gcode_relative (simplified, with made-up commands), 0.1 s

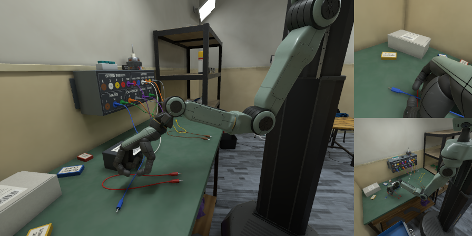R 657 -309 859, 34 28 -90, 64 -77 0, 7, tips 22 37 129, 24 76 131, 8 52 89, -13 48 80. Base. Camera 868 90 1173, -69 -67 -28, -69 73 -3

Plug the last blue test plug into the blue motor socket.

G91 G1 X12.2 Y1.5 Z-8.1 A-0.1 B0.0 C1.1 S7.1
